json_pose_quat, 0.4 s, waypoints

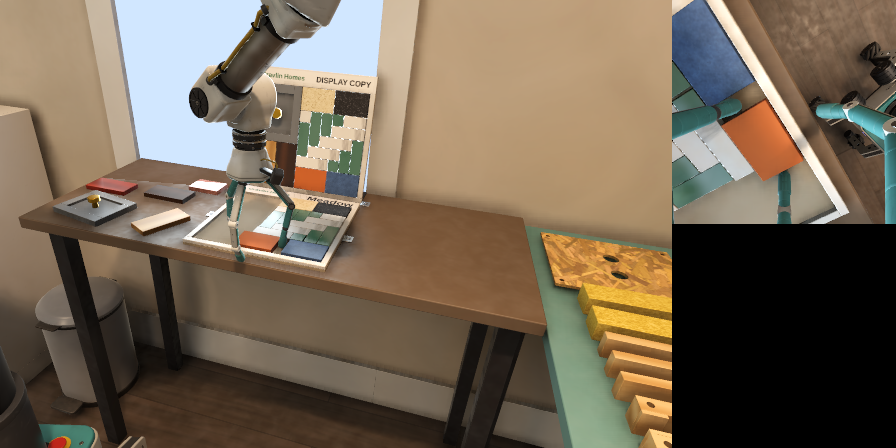R 240 -451 20, -3 1 -100, -23 97 2, 96, tips 0 -58 200, 40 23 199, -50 29 200. Base. Camera -523 -582 477, 88 -4 -47, -2 -100 5
{"arm": {"position": [0.240, -0.451, 0.020], "rotation": [0.013, 0.116, -0.993, -0.007], "gripper": 0.096, "thumb": [0.000, -0.058, 0.200], "index": [0.040, 0.023, 0.199], "middle": [-0.050, 0.029, 0.200]}, "base": [0.000, 0.000, 0.000]}

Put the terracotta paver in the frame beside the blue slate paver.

{"arm": {"position": [0.239, -0.451, 0.022], "rotation": [0.022, 0.115, -0.993, 0.010], "gripper": 0.102, "index": [0.049, 0.029, 0.199]}}
